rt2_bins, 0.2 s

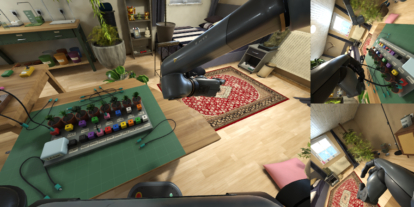R 506 -245 262, 83 -43 -36, -47 -88 -1, 5, tips 17 31 107, 25 62 109, 6 44 75, -13 40 66. L 379 510 308, 44 8 -90, -38 92 -11, 0, tips 16 -42 107, 24 -49 109, 6 -45 63, -14 -43 56. Base. Head -1 47. Camera 135 -2 525, 67 -2 -74, -3 -100 0

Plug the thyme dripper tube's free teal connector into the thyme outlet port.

0 128 128 128 128 128 128 241 128 128 128 128 128 128 128 128 128 128 128 128 129 128 128 128 129 128 255 128 128 128 128 128 128 128 128 128 128 128 128 98 128 120 128 128
